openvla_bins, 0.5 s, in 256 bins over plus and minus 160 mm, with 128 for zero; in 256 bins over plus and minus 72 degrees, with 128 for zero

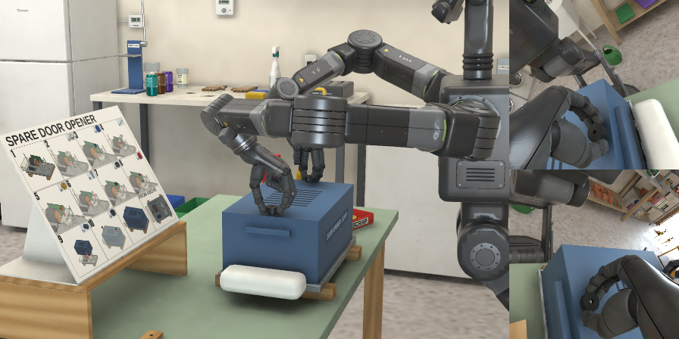R 137 17 1877, 0 97 22, 50 19 -84, 21, tips 14 28 124, 23 65 126, 6 63 124, -10 42 56, -22 41 51. L 36 79 1601, 1 98 22, -100 -1 6, 21, tips 16 -29 124, 24 -64 125, 7 -67 125, -10 -43 56, -22 -41 51. Base. Camera 630, 0 -98 -22

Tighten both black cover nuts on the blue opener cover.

128 128 128 128 129 128 94 128 121 128 128 132 128 128 136 129 128 127 131 128 128 131 128 128 128 128 128 128 96 128 135 128 128 121 128 128 124 128 128 129 131 128 130 131 128 128 128
